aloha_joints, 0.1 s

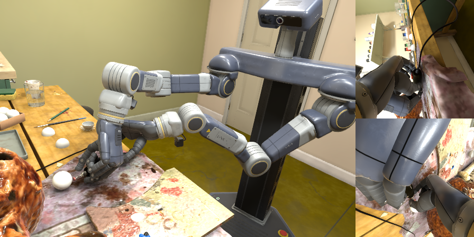R joints 15 95 -72 37 75 -80 -93, 727 -202 822, 56 -47 -68, -6 79 -60, 9, tips 15 30 124, 15 63 125, 7 43 74, -10 40 66, -21 39 59. L joints -44 57 11 64 -2 -49 -70, 639 -211 822, 85 -1 -52, -8 99 -15, 29, tips 14 -26 124, 21 -71 125, 4 -69 125, -12 -66 122, -28 -68 109. Torso joints 321. Camera 991 232 1175, -76 -53 -38, -60 79 10
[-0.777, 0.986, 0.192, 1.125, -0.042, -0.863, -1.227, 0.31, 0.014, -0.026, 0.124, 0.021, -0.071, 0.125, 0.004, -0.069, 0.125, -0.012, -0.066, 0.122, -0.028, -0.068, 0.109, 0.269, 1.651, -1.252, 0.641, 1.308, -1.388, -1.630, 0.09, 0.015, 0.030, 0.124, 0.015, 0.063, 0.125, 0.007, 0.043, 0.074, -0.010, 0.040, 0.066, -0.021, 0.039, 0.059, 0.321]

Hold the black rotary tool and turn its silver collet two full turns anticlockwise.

[-0.775, 0.984, 0.193, 1.116, -0.042, -0.865, -1.227, 0.15, 0.018, -0.039, 0.121, 0.021, -0.058, 0.122, 0.004, -0.068, 0.125, -0.012, -0.067, 0.122, -0.028, -0.068, 0.109, 0.270, 1.650, -1.250, 0.642, 1.309, -1.386, -1.632, 0.02, 0.015, 0.034, 0.124, 0.015, 0.060, 0.125, 0.007, 0.043, 0.074, -0.010, 0.040, 0.066, -0.021, 0.039, 0.059, 0.321]
